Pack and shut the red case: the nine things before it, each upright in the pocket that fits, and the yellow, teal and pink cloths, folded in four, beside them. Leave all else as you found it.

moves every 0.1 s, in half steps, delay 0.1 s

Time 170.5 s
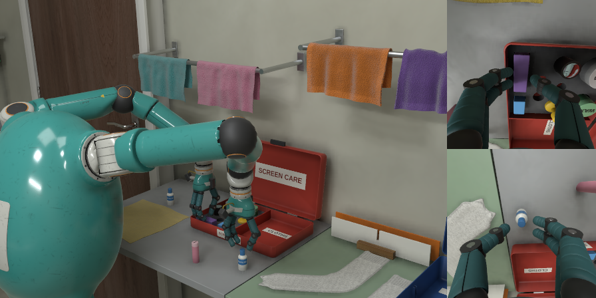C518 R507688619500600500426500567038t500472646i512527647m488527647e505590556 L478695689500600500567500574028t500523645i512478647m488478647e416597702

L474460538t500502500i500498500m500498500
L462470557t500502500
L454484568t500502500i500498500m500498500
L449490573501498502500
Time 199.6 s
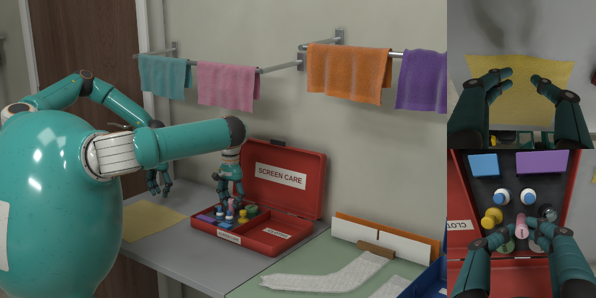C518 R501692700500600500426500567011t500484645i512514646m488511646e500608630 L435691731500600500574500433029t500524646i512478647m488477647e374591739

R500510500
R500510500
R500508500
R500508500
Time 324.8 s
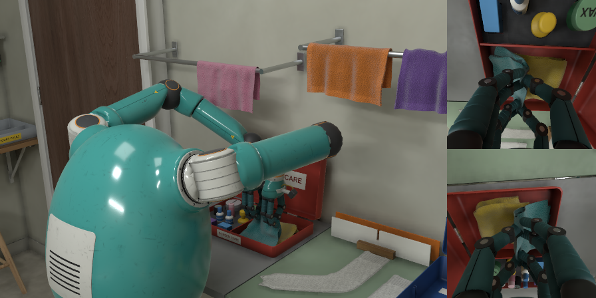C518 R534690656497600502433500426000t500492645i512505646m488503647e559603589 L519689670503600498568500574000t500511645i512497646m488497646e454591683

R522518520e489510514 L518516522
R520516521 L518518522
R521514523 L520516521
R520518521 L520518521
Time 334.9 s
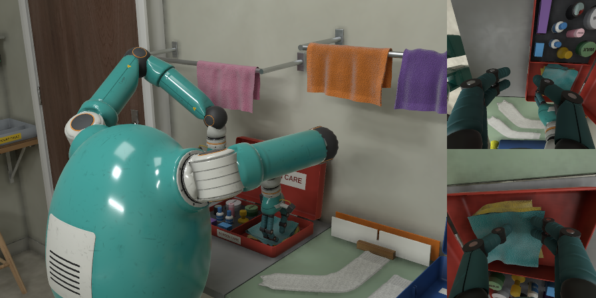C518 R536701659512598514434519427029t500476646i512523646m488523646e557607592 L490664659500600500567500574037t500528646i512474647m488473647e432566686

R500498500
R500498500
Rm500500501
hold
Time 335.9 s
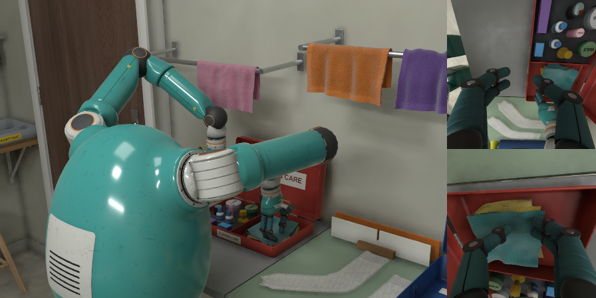C518 R536701660512598514434519427029t500476646i512522646m488523647e557608592 L490664659500600500567500574037t500528646i512474647m488473647e432566686

R496500504
R496500504
R496500504
R496500506
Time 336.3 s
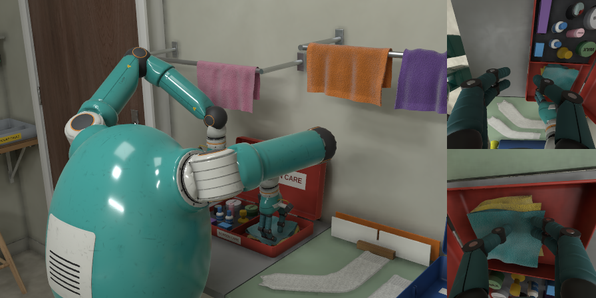C518 R535701661512598514434519427029t500476646i512522646m488523646e556608593 L490664659500600500567500574037t500528646i512474647m488473647e432566686

R496500506m500500501
R496500504
R496500504
hold
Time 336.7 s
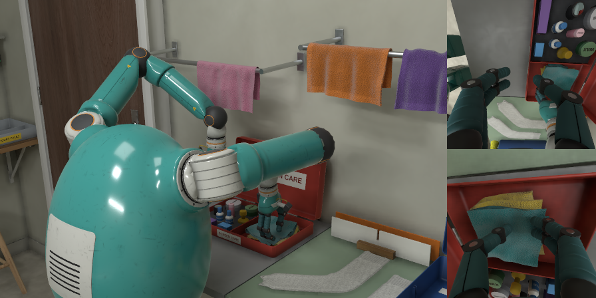C518 R534701662512598514434519427030t500476646i512522646m488523647e555608594 L490664659500600500567500574037t500528646i512474647m488473647e432566686

R498500501
R498500501
hold
hold
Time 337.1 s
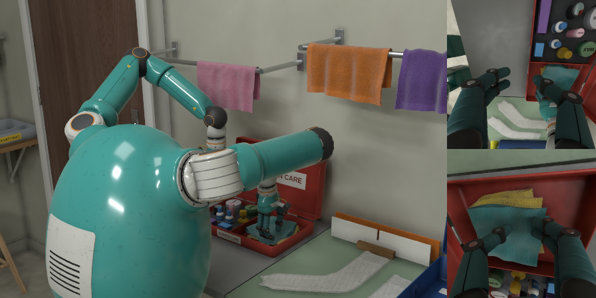C518 R534701662512598514434519427029t500476646i512522646m488523647e555608595 L490664659500600500567500574037t500528646i512474647m488473647e432566686

hold
R500492500 L500498500
R499480498 L500496500i500499500
R500462496 L498494501
R497448490498500501500t500499500i500502501m500501500 L498492501502500499500
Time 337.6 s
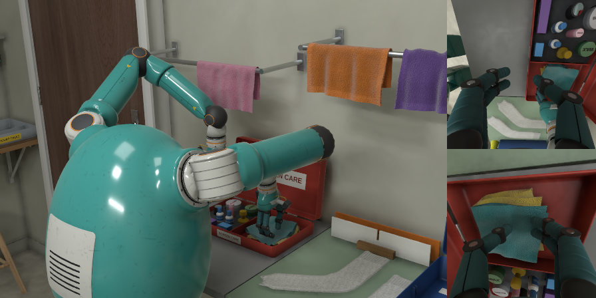C518 R534698662512598514434519427029t500476646i512522646m488523647e555607594 L490663659500600500567500574037t500528646i512473647m488473647e432566686

R494444479496500502500 L498490501
R491444469494500505500t500498500i500502500m500502500 L496488502502500499500
R491446464492500506500 L496488502
R490446462494500505500t500498500i500501500e511458477 L499490503501500497500t500501500m500499500
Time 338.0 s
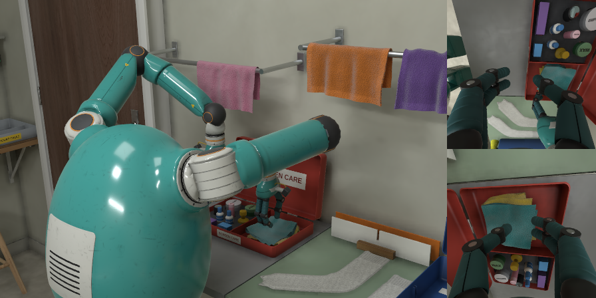C518 R532686657510599511433515427032t500475646i512524647m488524647e558600590 L489661659500600501567499574038t500528646i512473647m488473647e431565686

R489450461494500505500i500501500 L499490503
R490450458i500502500m500501500 L498488501502500499500
R489454456496500502500t500499500 L498490501
R490454454496500502500t500499500m500501500 L498490501502500499500
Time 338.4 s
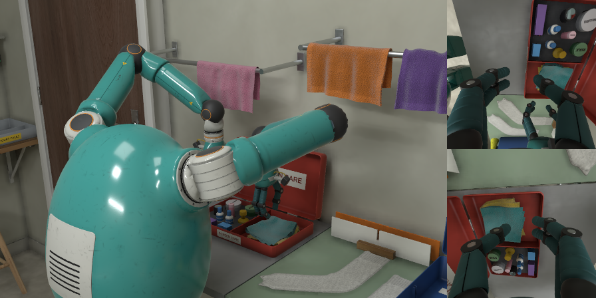C518 R530675648507599508433511426035t500473646i512526647m488525647e561591584 L489658660501600502567497574039t500529646i512473647m488473647e429563685

R490454454496500502500 L497490504
R491454455496500502500t500499500i500501500m500501500 L497488504
R490456454496500502500 L498488501502502499500
R490456454497500504500t500499500i500501500m500502500 L498490501
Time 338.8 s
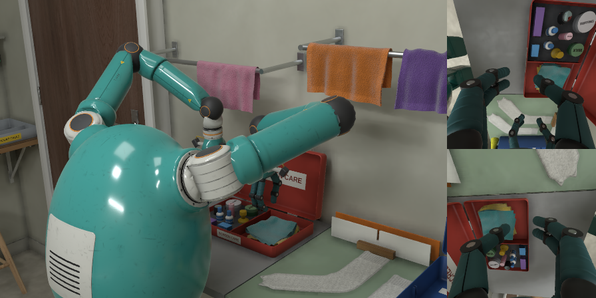C518 R528664638506600506433508426037t500472646i512527647m488526647e563585576 L488656660502600503567497574039t500529646i512473647m488472647e427562685

R489456456t500499500i500501500e504466464 L498490501501500497500
R491460460496500502500 L498490501
R492470471 L498494501
R495480482 L499496503
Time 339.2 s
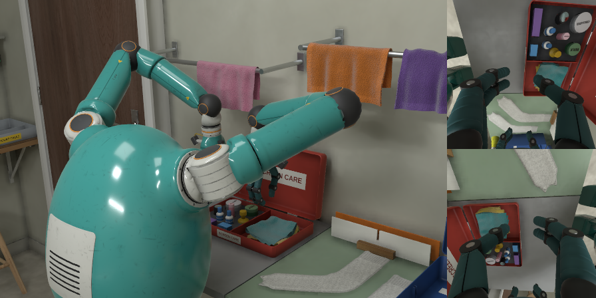C518 R525655629504600504433506426039t500471646i512528647m488528647e565578568 L488654660504600504567495574039t500529646i512473647m488472647e426561685

R499492489 L501498502
R501498497
hold
hold
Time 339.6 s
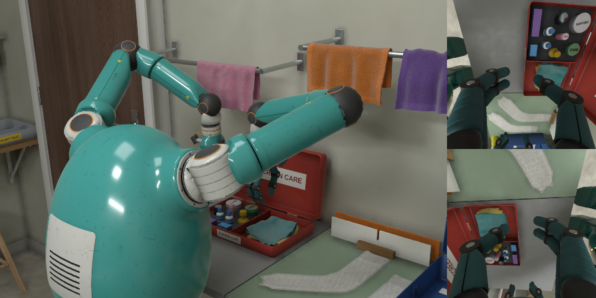C518 R525654627504600504433506426039t500471646i512528647m488528647e565576566 L488654661503600503567495574039t500529646i512473647m488472647e425561685

hold
hold
hold
R498500501
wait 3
B500501500
B498506500
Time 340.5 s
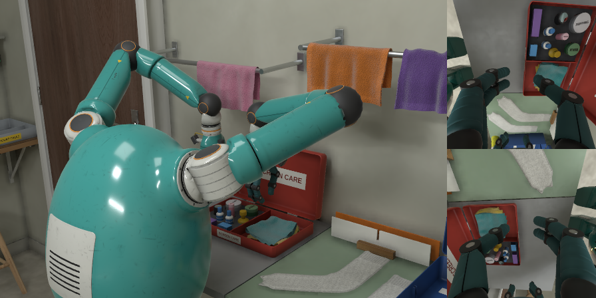C518 R525654627504600504433506426039t500471646i512528647m488528647e565576566 L488654661504600504567495574039t500529646i512473647m488472647e425561685

B496512500
B495518499
B493524499
L498500501 B491528499
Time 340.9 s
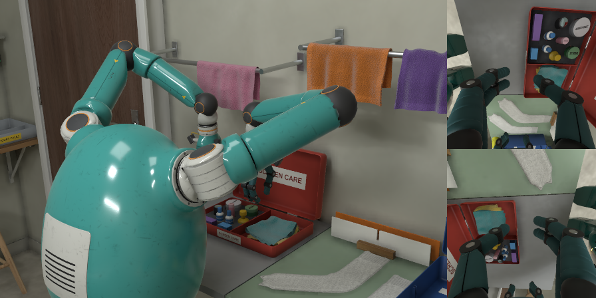C518 R521654629504600504433506426039t500471646i512528647m488528647e561576568 L484654662503600504567495574039t500529646i512473647m488472647e421561687

B491532499
B490534499
B490534499
B490534500
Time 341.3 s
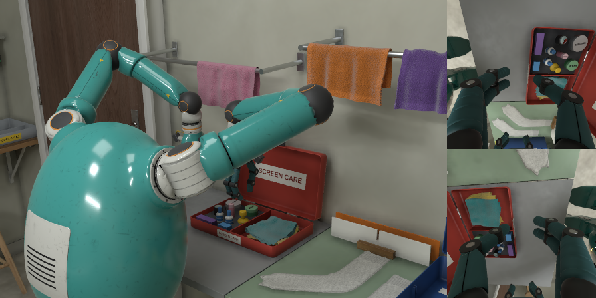C518 R508654635504600504433506426039t500471646i512528647m488528647e548576574 L471654668504600504568495573039t500529646i512473647m488472647e409561693

B490533500
B491530499
B492527499
B493522499
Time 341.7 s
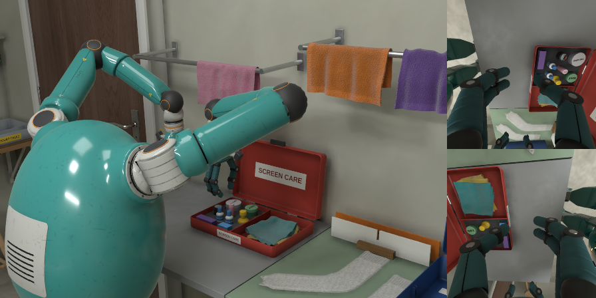C518 R494654641504600504433506426039t500471646i512528647m488528647e534576580 L458654675504600503568495573039t500529646i512473647m488472647e395561700

B495517499
B497511500
hold
hold
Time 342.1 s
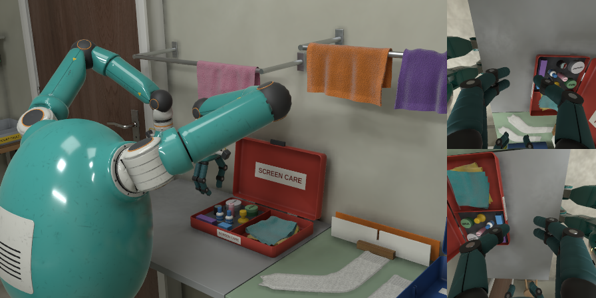C518 R487654644504600504432506427039t500471646i512528647m488528647e527576584 L451654678504600503568495573039t500529646i512473647m488472647e388561704

hold
hold
hold
hold
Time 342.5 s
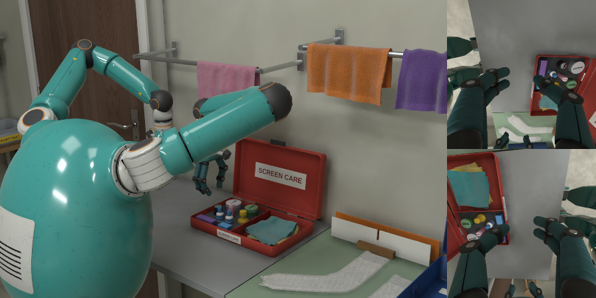C518 R487654644504600504432506426039t500471646i512528647m488528647e527576584 L451654678503600504568495573039t500529646i512473647m488472647e388561703

hold
hold
R500488500 L500488500
R501472502502500499500 L501472502502500499500
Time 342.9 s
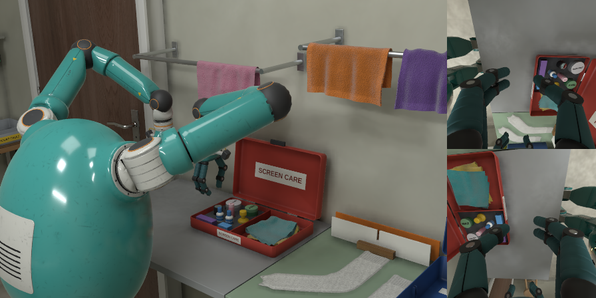C518 R487654644504600504432506426039t500471646i512528647m488528647e527576584 L451654678504600504568495573039t500529646i512473647m488472647e388561703

R502450504 L502448504
R504432503501500497500 L500432504502500499500
R504420504503500496500 L500420504503500496500
R504416504e485460483 L501416506503500496500
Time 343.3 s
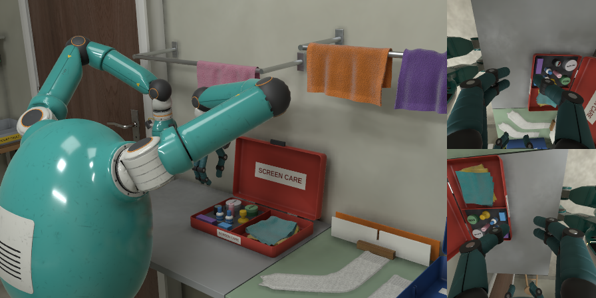C518 R488643645505600505433507427039t500471646i512528647m488528647e526572581 L451643679504600505568494573039t500529646i512473647m488472647e384557702

R503416505504500498500 L503416505504498498500
R503416505503500496500 L503416505504498498500
R504418504503500496500 L503416505504500498500
R504416504e484468490 L503416505503500496500e481474480
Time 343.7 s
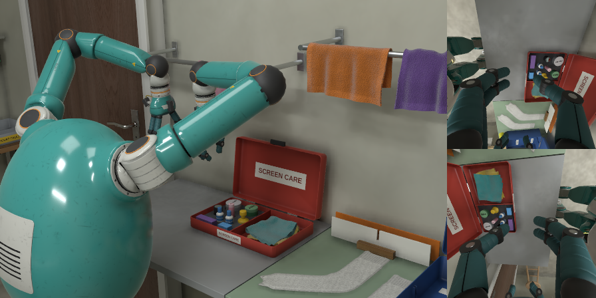C518 R488625646507599508433510427039t500471646i512528647m488528647e523564578 L451625680507600507567490573039t500529646i512473647m488472647e378552699

R505416506504500498500e480466492 L504416507503500496500e485474479
R506416508503500496500 L505416509504500498500
R509414509504500496500 L507414510505500497500
R511420512504500496500 L510420511505500497500
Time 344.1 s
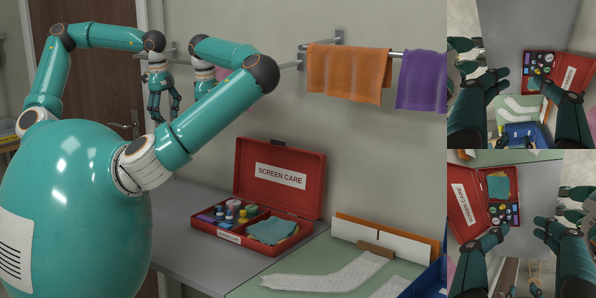C518 R490609647508599510433513427039t500471646i512528647m488528647e519558576 L452609682509599509567487573039t500529646i512473647m488472647e375546695

R512418514504500496500e477472507 L511418512504500496500
R512418514504500496500e473470509 L512418514504500496500
R513418516504500496500e473472509 L513418516504500496500
R513418516504500496500 L514418515504500496500
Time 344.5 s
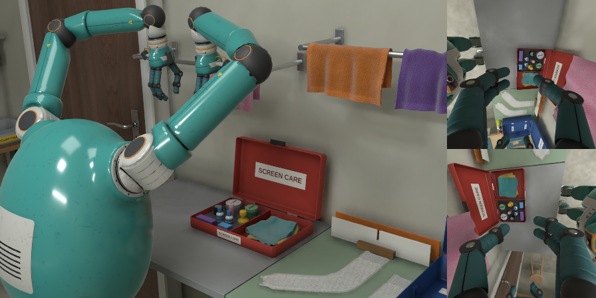C518 R492588650512598513433518427039t500471646i512528647m488528647e514552578 L455588685512598513566482573039t500529646i512473647m488472647e375543691

R515422517504500496500 L515424517505500497500
R515420517504500496500e464468514 L515420517505500497500
R514420515506500495500 L514420515504498496500
R512426514506500495500 L513426512504500496500
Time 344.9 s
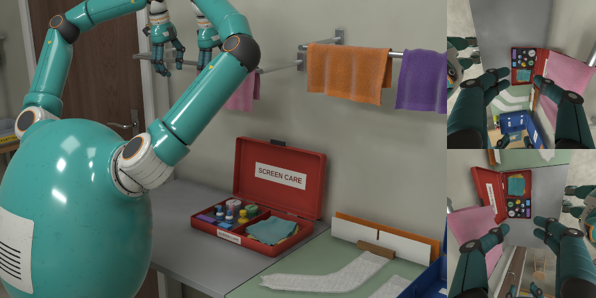C518 R496570654514598516434522428039t500471646i512528647m488528647e507546581 L458570688515598516566478572039t500529646i512473647m488472647e380539686

R510448511503500496500 L510448511505500497500
R506466508501500497500 L506468508
R504484504e481486498 L504486504
Re490490494 L500496500e500498496
